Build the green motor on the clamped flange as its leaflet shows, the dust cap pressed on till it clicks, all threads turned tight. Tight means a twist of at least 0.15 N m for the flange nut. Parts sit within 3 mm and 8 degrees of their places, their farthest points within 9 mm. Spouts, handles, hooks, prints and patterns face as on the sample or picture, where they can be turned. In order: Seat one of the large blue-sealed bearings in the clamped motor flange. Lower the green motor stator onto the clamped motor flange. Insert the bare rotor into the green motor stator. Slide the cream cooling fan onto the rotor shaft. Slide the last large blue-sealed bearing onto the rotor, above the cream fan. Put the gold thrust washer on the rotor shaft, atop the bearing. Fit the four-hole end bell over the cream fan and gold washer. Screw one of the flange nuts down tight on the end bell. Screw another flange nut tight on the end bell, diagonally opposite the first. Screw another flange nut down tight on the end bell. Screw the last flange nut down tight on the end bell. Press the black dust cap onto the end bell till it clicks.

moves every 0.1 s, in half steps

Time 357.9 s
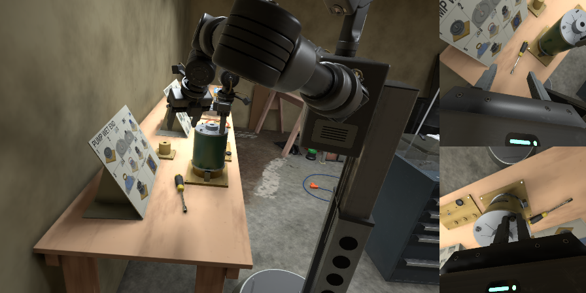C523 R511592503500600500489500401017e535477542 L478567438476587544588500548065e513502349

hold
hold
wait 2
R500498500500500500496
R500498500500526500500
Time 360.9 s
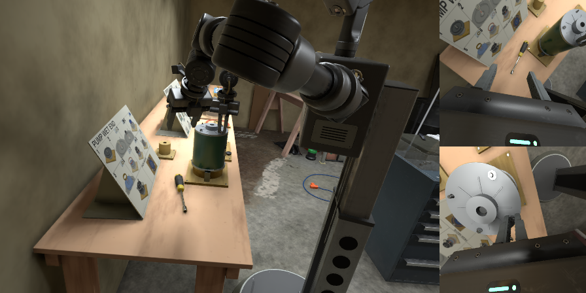C523 R511592503500600500596500474010e527499558 L478567438476587544588500548065e513503349

R500500500500630500500e498506500
R500500500500630500500e502494498
R500500500500630500500
R500500500500606500500
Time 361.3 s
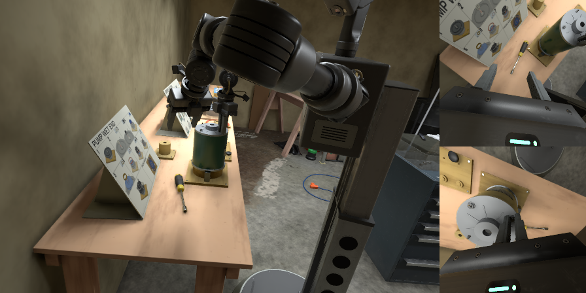C523 R511592503500600500546500411010e526500558 L478567438476587544588500548065e513503349

R500500500500562500500
hold
hold
hold
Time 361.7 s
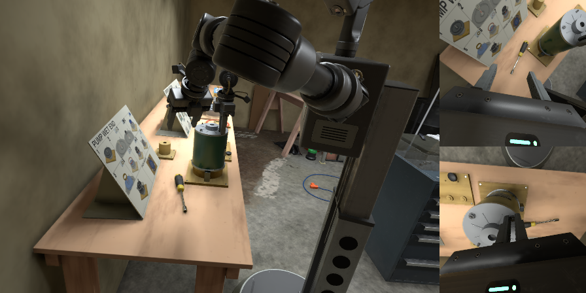C523 R511592503500600500530500405010e526501559 L478567438476587544588500548065e513503349

R500500500500498500510
R500500500500498500506
hold
hold
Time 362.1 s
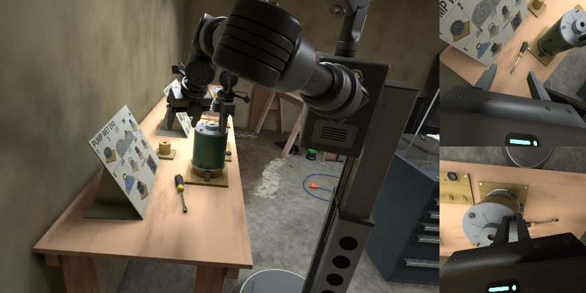C523 R511592503500600500530500405016e526501559 L478567438476587544588500548065e513503349

R502498500500476500500e502492498
R502498500500432500500
R500500500500392500500e505480493
R500500500500374500500
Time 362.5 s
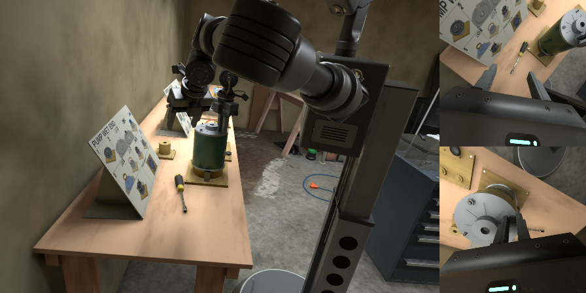C523 R511592503500600500562500421016e526499558 L478567438476587544588500548065e513502349

R500500500500370500500e508472488
R502498500500370500500
R500500500500370500500
R500500500500370500500
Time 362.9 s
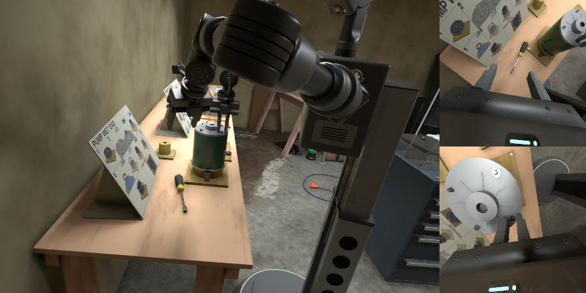C523 R511592503500600500600500504016e528495556 L478567438476587544588500548065e513503349

R500500500500370500500e506478491
R500498500500370500500
R500500500500370500500
R500500500500370500500e508478488
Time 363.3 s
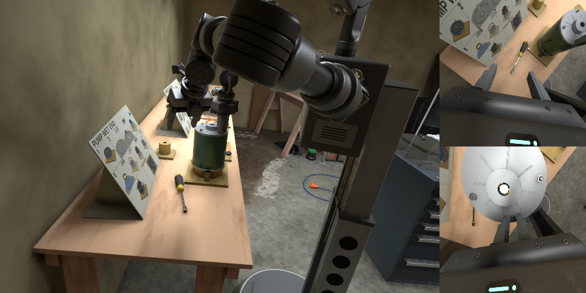C523 R511592503500600500564500577016e529491554 L478567438476587544588500548065e513502349

R502500502500372500500
R502498502500370500500
R502498500500372498500e509478486
R500500500500370500500
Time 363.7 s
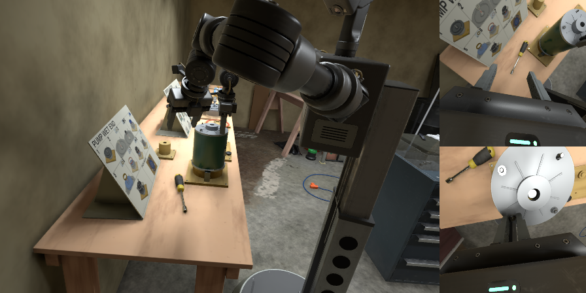C523 R512592503500600500486500599016e530487551 L478567438476587544588500548065e513503349

R498500500498370500500
R500500500498368500500e509478484
R500498500500370500500
R500500500500370500500
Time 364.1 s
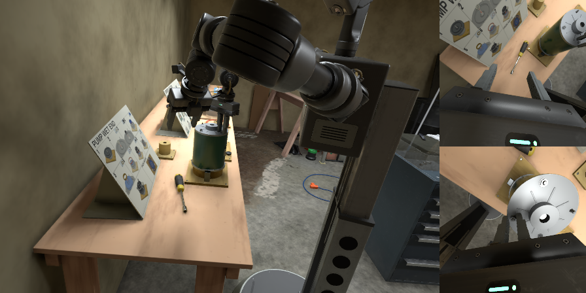C523 R511592503500600500417500556016e532483548 L478567438476587544588500548065e513502349

R500500500500370500500
R500500500500372500500e510480481
R500500502500370500500e507486486
R500500500500370500500e504496497
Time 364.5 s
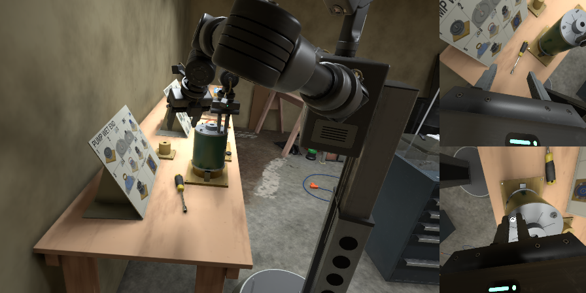C523 R511592503500600500403500476016e533480545 L478567438476587544588500548065e513503349

R500498500500370500500
R500500500500370500500e499502504
R500500502500370500500
R502500500500370498500
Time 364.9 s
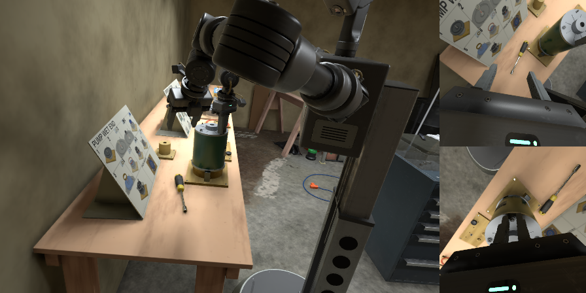C523 R511592503499600500453500412016e533480545 L478567438476587544588500548065e513503349

R500500500500396500500
R500498500500440500500
hold
hold
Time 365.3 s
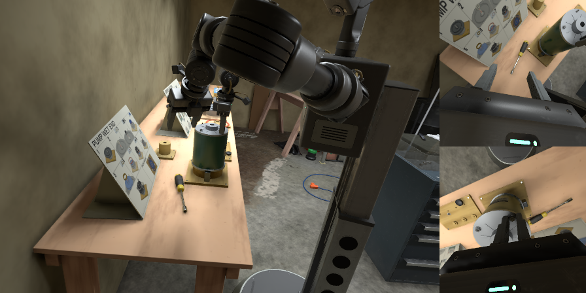C523 R511592503500600500488500401016e534479544 L478567438476587544588500548065e513503349

R500500502500500500484
hold
hold
hold
R502500500500526500500
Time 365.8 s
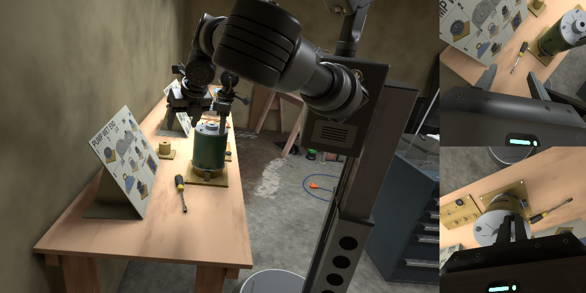C523 R511592503500600500489500401010e534479544 L478567438476587544588500548065e513503349

R502500500500570500500
R502500500500608500500
R502500500500624500500
R502500500500628500500
